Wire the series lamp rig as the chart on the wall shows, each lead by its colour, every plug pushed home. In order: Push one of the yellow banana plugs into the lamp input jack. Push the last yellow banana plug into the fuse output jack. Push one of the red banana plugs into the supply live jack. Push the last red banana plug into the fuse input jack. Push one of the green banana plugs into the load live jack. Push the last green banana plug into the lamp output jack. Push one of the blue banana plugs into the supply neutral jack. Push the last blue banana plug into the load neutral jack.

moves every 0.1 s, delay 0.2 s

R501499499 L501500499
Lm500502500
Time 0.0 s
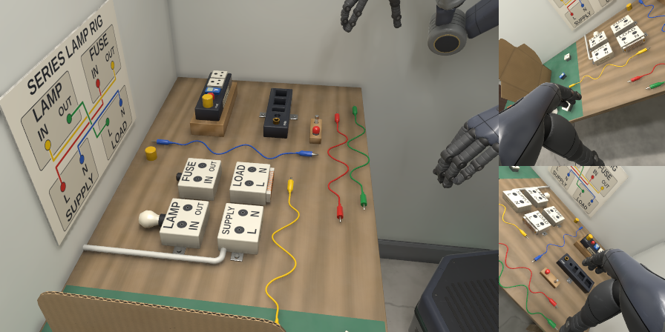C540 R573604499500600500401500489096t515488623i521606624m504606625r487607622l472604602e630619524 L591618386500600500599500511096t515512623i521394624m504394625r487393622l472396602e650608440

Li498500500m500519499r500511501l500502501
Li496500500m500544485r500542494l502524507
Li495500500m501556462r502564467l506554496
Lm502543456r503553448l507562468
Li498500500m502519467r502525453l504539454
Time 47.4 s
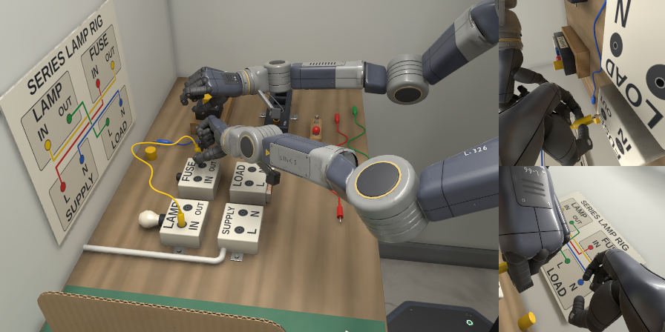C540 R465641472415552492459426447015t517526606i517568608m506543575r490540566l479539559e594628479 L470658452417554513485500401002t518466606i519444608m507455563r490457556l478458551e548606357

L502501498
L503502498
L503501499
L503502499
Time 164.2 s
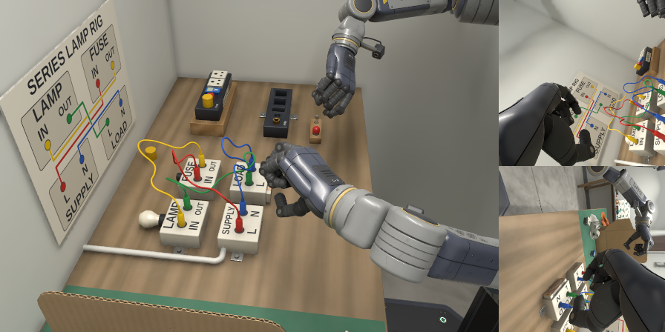C540 R540636459440579486523500403015t517526607i517569607m507543574r490540566l479539559e633592517 L509616375435564540518564425015t517474606i518432608m506457574r490460566l479461559e602644352

hold
hold
hold
hold
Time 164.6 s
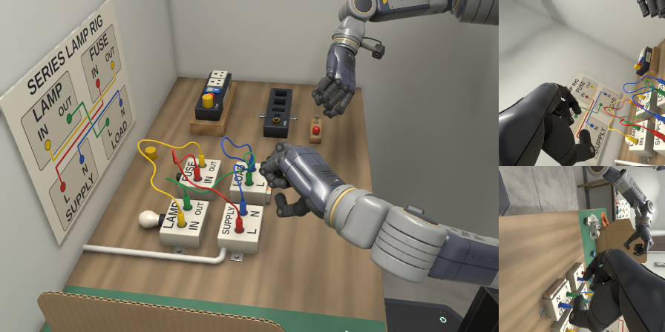C540 R540636459440579486523500403015t517526607i517569607m507543574r490540566l479539559e633593517 L509616375435564540518564425015t517474606i518432608m506457574r490460566l479461559e602644352

hold
hold
hold
hold
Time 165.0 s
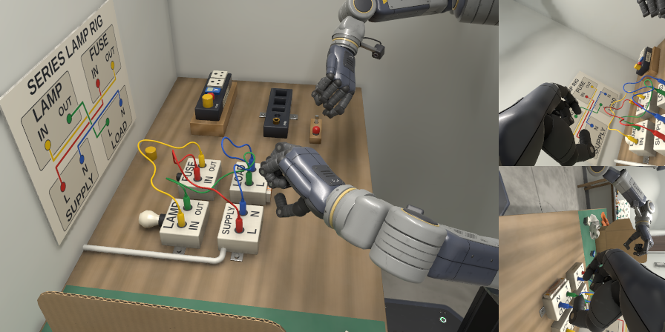C540 R540636459440579486523500403015t517526607i517569607m507543574r490540566l479539559e633593517 L509616375435564540518564425015t517474606i518432608m506457574r490460566l479461559e602644352

done
